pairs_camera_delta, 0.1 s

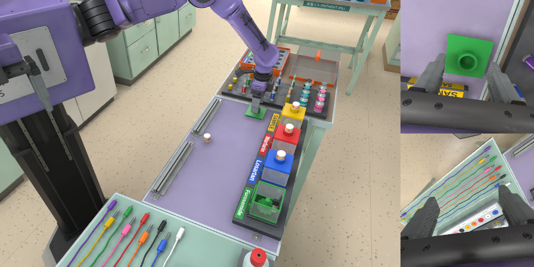R -315 -32 470, 0 74 68, 76 -44 48, 94. L 226 -115 1101, -1 74 67, 40 -61 68, 66. Base. Camera 704, 0 -74 -68

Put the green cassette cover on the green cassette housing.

R: position x=+0 y=+0 z=+0 | L: position x=+0 y=+14 z=+13 rotation rx=+0.0 ry=+0.1 rz=-0.2 grip=-20
